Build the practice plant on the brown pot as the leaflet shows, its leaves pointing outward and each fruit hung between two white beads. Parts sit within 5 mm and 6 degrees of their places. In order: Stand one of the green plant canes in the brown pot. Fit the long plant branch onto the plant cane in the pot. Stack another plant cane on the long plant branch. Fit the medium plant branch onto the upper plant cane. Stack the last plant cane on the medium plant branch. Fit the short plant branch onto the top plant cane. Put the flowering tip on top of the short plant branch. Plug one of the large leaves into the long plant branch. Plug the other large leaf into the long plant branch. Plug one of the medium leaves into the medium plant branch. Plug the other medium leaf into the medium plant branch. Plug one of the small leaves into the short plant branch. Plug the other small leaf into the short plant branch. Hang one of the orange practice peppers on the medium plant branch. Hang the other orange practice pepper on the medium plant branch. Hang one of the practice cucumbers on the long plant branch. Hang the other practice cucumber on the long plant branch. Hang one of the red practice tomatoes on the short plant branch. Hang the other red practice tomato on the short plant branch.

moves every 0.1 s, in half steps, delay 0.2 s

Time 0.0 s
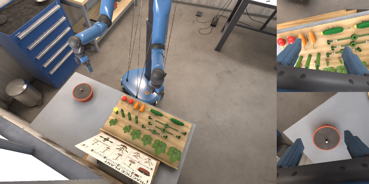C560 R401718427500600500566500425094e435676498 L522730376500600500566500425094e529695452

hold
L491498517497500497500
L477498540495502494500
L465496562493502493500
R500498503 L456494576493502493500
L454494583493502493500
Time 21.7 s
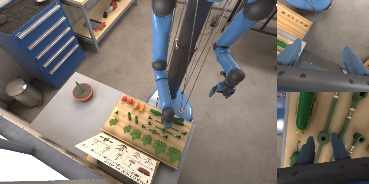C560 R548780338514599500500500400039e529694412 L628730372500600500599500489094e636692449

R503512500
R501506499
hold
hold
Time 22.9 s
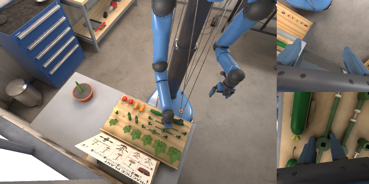C560 R549784338514599500500500400032e529694411 L628730372500600500599500489094e636692449

R500492500
R500482500
R500472500
R500464500501498501500
R494454503500484503500
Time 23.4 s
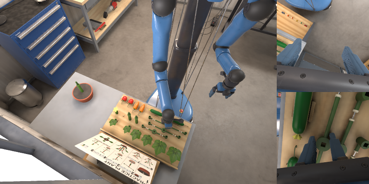C560 R549781338514599500500500400032e529694412 L628730372500600500599500489094e636692449

R487448507498470504500
R477448508498464504500
R467450509498462504500
R460452510498462504500
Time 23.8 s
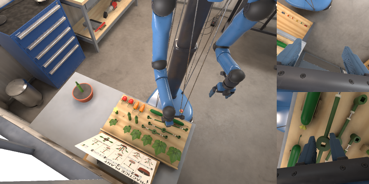C560 R546770339512599501518499402032e528695416 L628730372500600500599500489094e636692449

R454456510500462506500
R449460512501462504500
R444462514500462503500
R440464515500462503500
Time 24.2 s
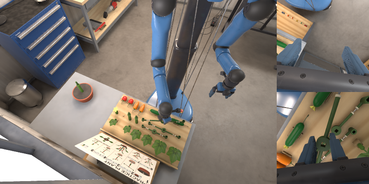C560 R536760342508600503546499411032e527696419 L628730372500600500599500489094e636692449

R434466517501464504500
R431468520501464504500
R430472521500462503500
R427472521500462503500
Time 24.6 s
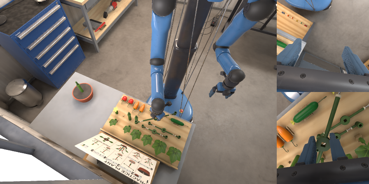C560 R522752345505600505569500428032e525696422 L628730372500600500599500489094e636692449

R424472524501462504500
R421474527501462504500
R417476528501462504500
R415476532503462503500
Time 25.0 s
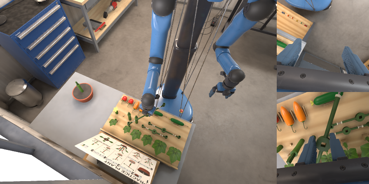C560 R505746351501600506587502451032e524696424 L628730372500600500599500489094e636692449

R414476534503462503500
R412478535501462501500
R409478538501462501500
R408478539503462503500
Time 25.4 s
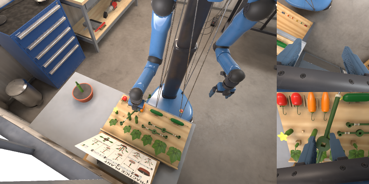C560 R486741358499600507598503479032e522696425 L628730372500600500599500489094e636692449

R407478540503462503500
R406478543501462501500
R406478543501464501500
R408480545503464503500
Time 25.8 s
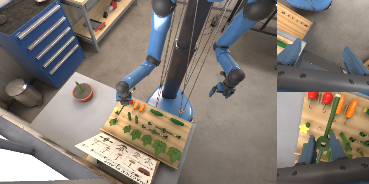C560 R466736367496600507600503508032e518696423 L628730372500600500599500489094e636692449

R406480546503462503500
R406482546504462502500
R405482545503462500500
R406482543501462501500
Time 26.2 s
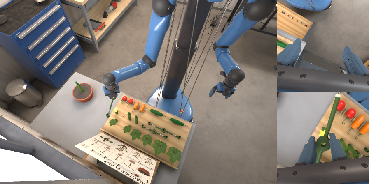C560 R445732378494600507593503535032e510694421 L628730372500600500599500489094e636692449

R409484543501462501500
R409484543503462503500
R409486541503462503500
R411488539501462501500
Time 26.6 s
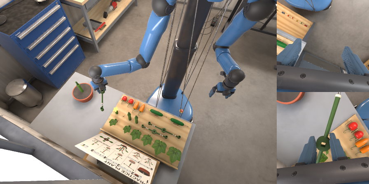C560 R425729387491599506579503561032e499691419 L628730372500600500599500489094e636692449

R412488538501462501500
R414490536504462502500
R414494536504462502500
R415496535501462501500
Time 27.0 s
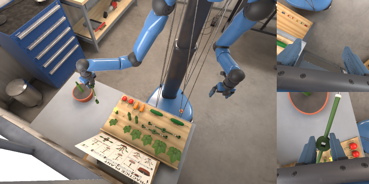C560 R406726396490599505558502581032e486686419 L628730372500600500599500489094e636692449

R417500531501462501500
R418506530503464503500
R421510530501464504500
R433512524500470503500
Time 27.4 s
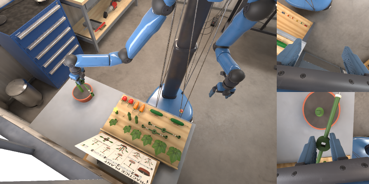C560 R387727404488599504533500594032e472678420 L628730372500600500599500489094e636692449

R447514516501478501500
R471516507501486501500
R493514501
hold
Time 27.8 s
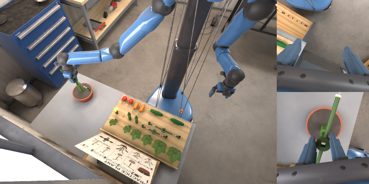C560 R376730408487599502516500599032e463670421 L628730373500600500599500489094e636692449

R501502499
hold
hold
R500504500
